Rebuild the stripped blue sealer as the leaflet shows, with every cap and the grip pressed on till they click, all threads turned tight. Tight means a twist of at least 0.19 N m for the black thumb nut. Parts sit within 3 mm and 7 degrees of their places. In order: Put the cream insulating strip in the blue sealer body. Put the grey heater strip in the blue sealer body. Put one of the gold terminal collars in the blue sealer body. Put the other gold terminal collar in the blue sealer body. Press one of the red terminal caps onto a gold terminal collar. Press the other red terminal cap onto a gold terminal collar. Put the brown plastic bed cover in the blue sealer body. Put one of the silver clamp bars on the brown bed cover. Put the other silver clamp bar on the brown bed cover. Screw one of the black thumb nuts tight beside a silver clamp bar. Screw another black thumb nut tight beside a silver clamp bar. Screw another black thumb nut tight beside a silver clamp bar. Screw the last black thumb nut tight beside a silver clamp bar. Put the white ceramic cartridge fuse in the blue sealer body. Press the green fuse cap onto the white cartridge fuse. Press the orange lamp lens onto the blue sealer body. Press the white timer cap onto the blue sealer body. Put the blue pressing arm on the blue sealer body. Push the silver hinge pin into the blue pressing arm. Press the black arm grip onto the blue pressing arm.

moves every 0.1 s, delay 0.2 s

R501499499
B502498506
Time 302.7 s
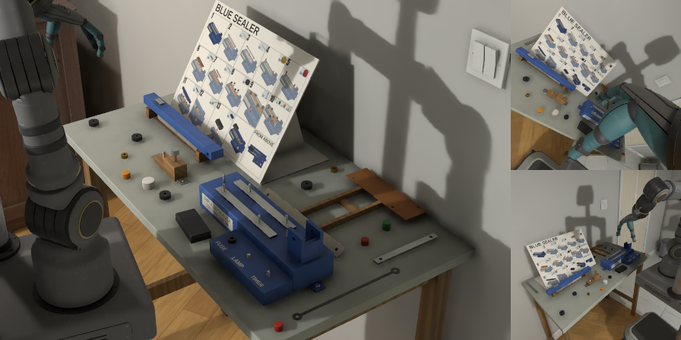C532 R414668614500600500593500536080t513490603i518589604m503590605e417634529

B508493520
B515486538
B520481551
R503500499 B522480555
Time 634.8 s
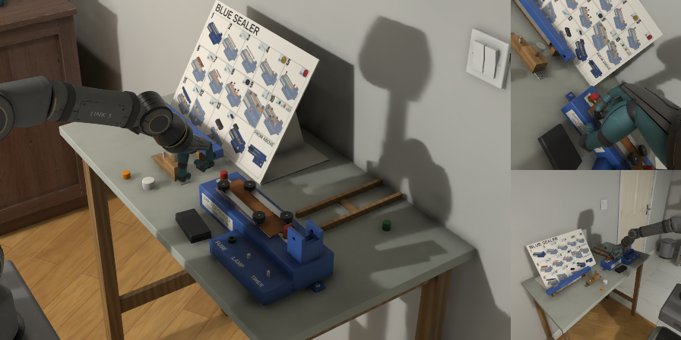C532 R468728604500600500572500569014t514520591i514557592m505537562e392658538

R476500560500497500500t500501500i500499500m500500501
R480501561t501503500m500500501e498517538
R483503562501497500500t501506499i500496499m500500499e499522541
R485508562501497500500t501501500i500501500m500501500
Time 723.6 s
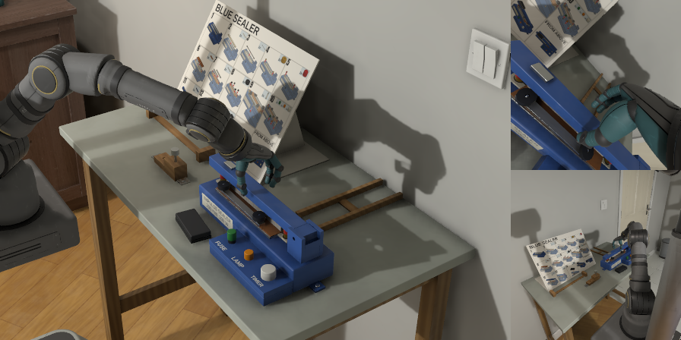C532 R502725587503600501583498556046t512509605i518568605m503569605e410671601

Rt500483499i496517499m501471467
Rt501484498i497514498m501479463
hold
Rt500496499m501498489
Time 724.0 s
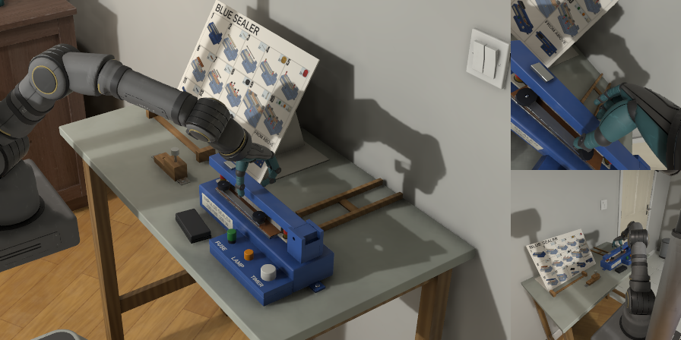C532 R502725587503600501583498556054t512496605i514585605m504541581e410671601

Rm501500496
hold
R500494502499502500500t500505501i500494501m500500499
R498484504497504500500t500509500i499489496
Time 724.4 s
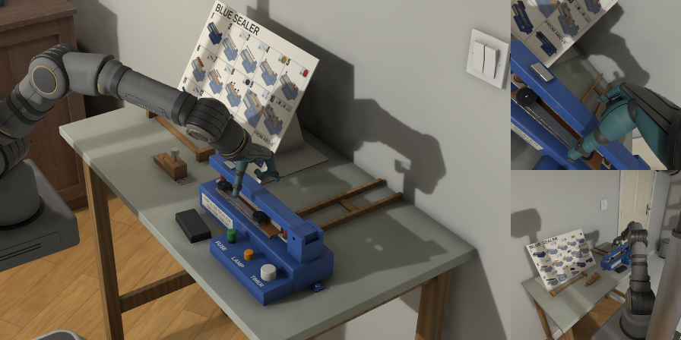C532 R502725587503600501583498556060t513489603i513588604m505537563e410671601

R493475511494508500500t500512496i499488492
R484469521490512500500t500513488i500491488
R478470530487515500500t500511487i501492489
R475476534486517500500t500510491i501490494
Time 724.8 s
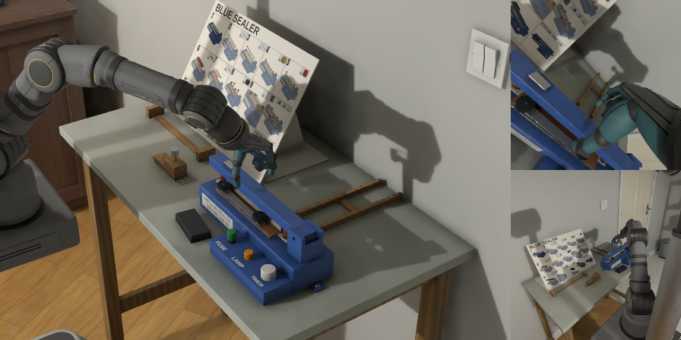C532 R501720589502600496586500551042t513501602i512574600m505537563e407669603

R473484536486518500500t501511496i501490497
R471490539486518500500t500502500i500498499m500500499
R468493543485518500500t500510497i501492497m500500498
R465496547485518500500t500503499i500498500m500499500
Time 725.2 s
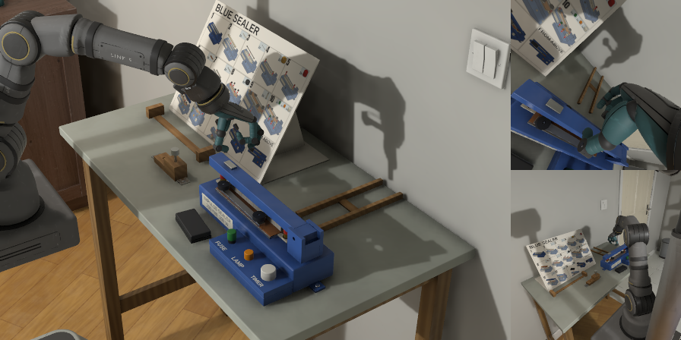C532 R492713600500598480594507533023t514514591i514563592m505537563e394660613

R463498550485519499500m500500501
R462501550485519499500i500500501m500500501
R464503548484519499500t500505498i501492497m500500499
R467506544484519499500t500500501i500501500m500501500
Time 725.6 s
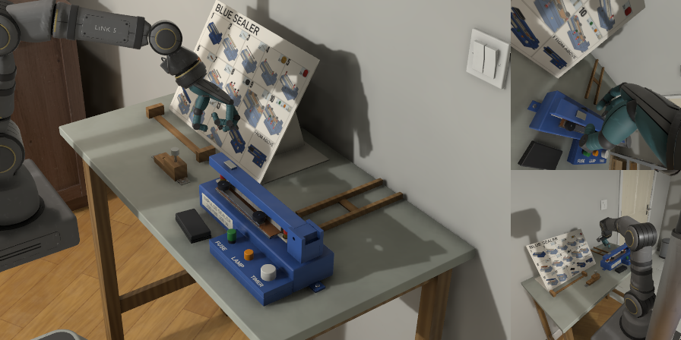C532 R479711616494593464599510511018t514518590i514560591m505536562e380656617

R471510540485519499500t500499501m500500501
R474513536485519499500m500500501
R476520533485519499500t500499500
R477529532485519500500
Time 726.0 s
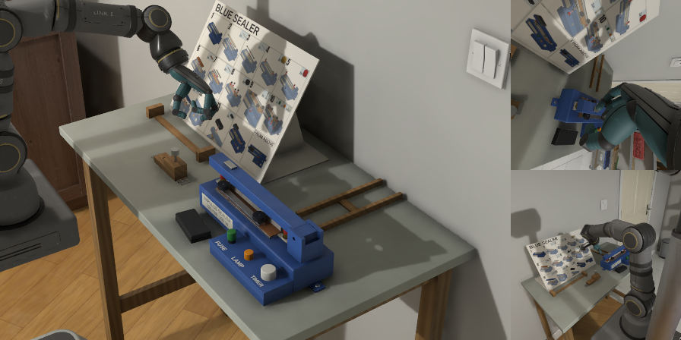C532 R466714632485584448598508484017t514518591i514561591m505537563e379656621

R481536528486518500500
R486540521488516500500
R492536512490512500500
R496528505493509500500
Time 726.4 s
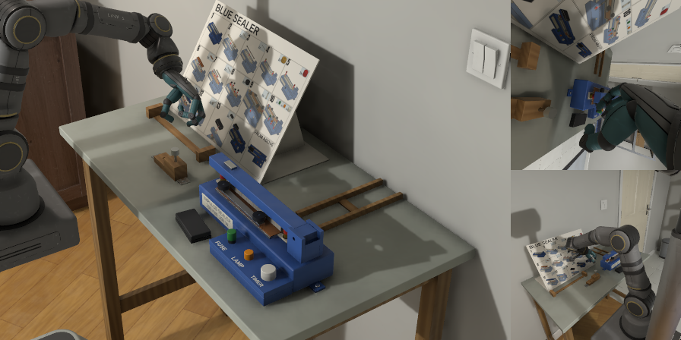C532 R459723641474576440594504465018t514518591i514561591m505537563e386658629

R499518502496505500500
R500509500498503500500
hold
hold
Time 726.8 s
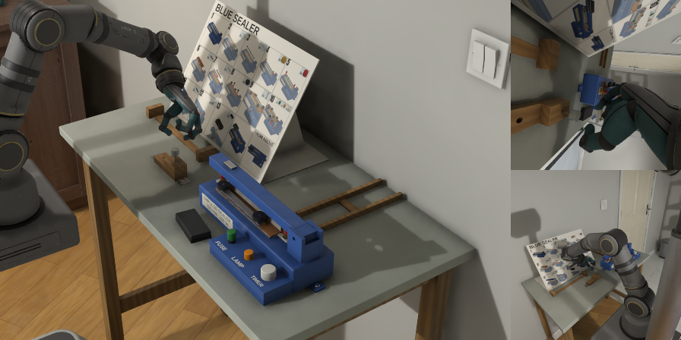C532 R457732643468571437590500455018t514518591i514561591m505537563e393663637

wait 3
R501500499
hold
hold
R500509497
R499517495
R498521494
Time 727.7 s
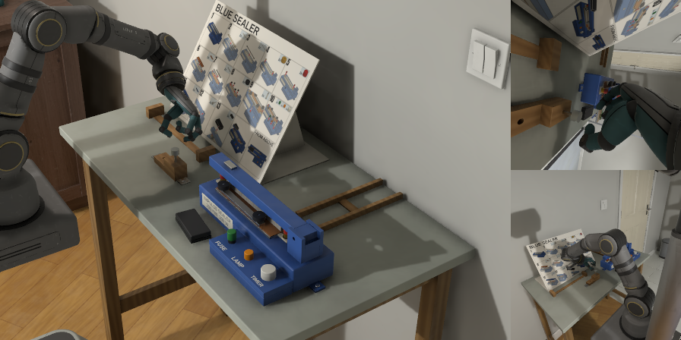C532 R457733643468571437589500455018t514518591i514561591m505537563e394664637

R497519494
R498513496
hold
R500502499
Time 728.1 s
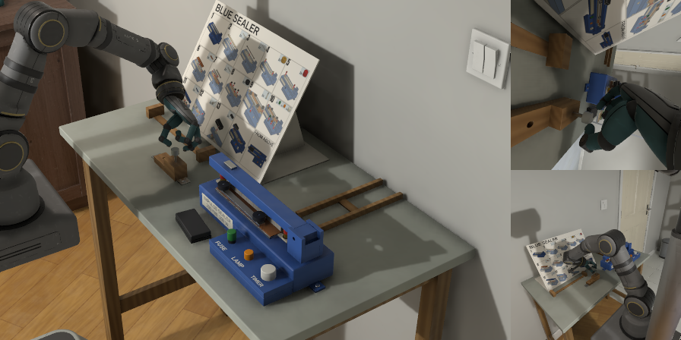C532 R457739641468571437589500455018t514518591i514561591m505537563e395664638

hold
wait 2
Rt501505500i501495500
hold
Ri501495500
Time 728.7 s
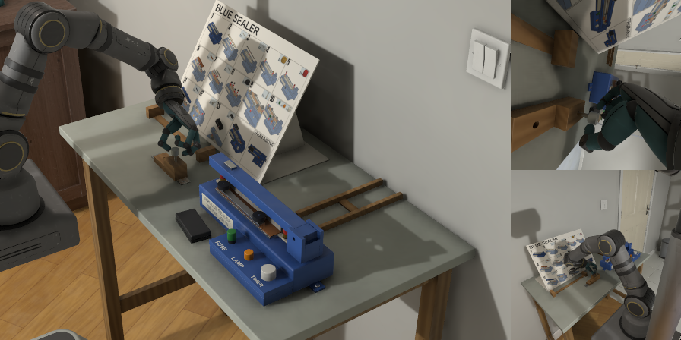C532 R456740640468571437589500455018t514518591i514561591m505537563e395664638

Ri500495500
Rt500501500i500495500
Rt500501500i500495500
Rt500503500i500495500
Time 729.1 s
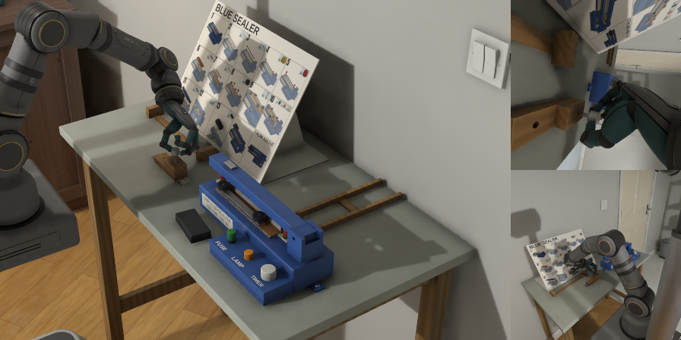C532 R456740640468571437589500455010t514523591i515555592m505537563e395664638

Rt500504500i500495500
Rt500501499i500499499m500500499
Rt501503498i501497498m500500497
Ri501496497
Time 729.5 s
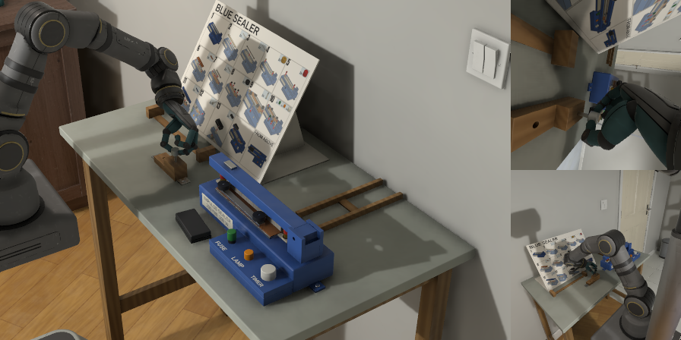C532 R456740640468571437589500455007t514524591i515551592m505537563e395664638

Rt501505498i501495498m500500497
Rt500505498i501495498m500500497
hold
Rm500500497
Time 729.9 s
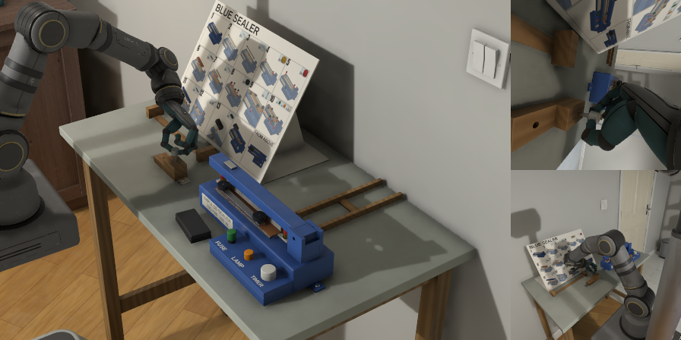C532 R456740640468571437589500455006t515525590i515550591m505537559e395664638

Rt500505498
R500498500t500507498i501493497m500500497
R500490500t501511495i502489494
R500480500t502515493i503486492m500501498
R501471499t502513494i502487493
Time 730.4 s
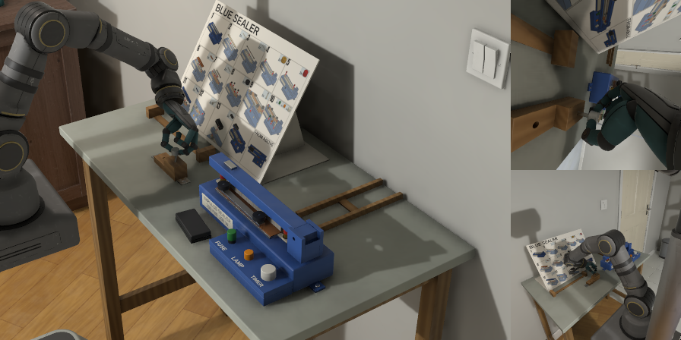C532 R456740640468571437589500455006t515525590i516550592m505537556e395664638

R501466498501500500500t501508496i501491495m500501498
R504465491504502497500t500507497i501493496
R506467483508503495500t501509496i502492495
R509474474512505492500t501510495i502490494
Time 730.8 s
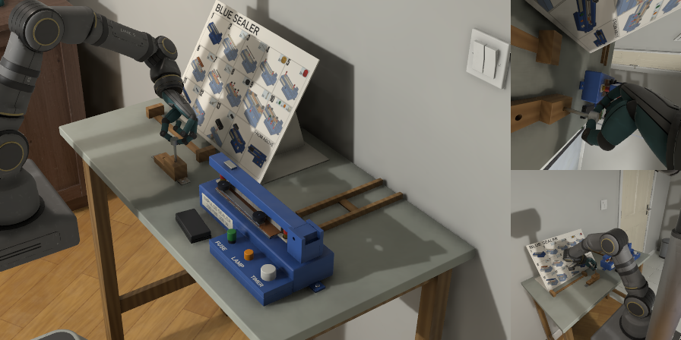C532 R457732640468571437589500455006t515525591i515550592m505538553e392662636

R512481466514507490500t501512495i502489494
R515488459516508489500t500507497i501493496
R517492454517508488500
R519495449517508487500
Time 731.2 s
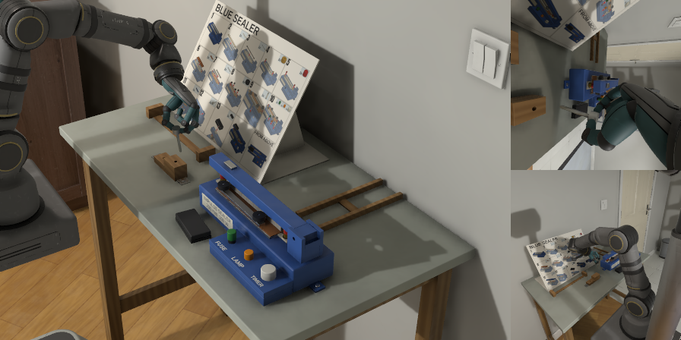C532 R460722632472582450586499449006t515525591i515550592m505538552e385658626

R520497445517508487500
R520498442518508488500
R521499441518508488500t501508497
R521499441518508487500t501509496i502491495
